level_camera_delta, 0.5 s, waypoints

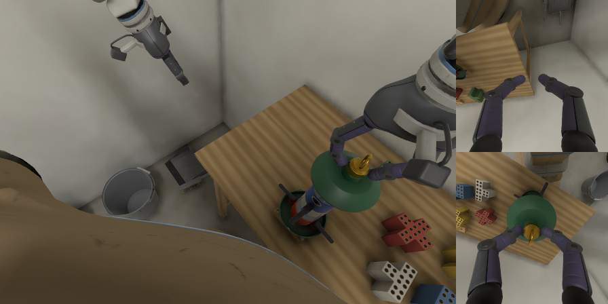R 192 280 137, 1 100 0, -88 1 48, 31, tips 0 -24 146, 0 23 146. L -115 359 425, 30 94 16, -45 0 89, 21, tips 0 19 146, 0 -19 146. Base. Head 23 60. Camera 591, 0 87 50, 100 0 0

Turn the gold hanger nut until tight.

R500492500500500500515t500493500i500509500 L500500500t500500500i500499500 B500500500
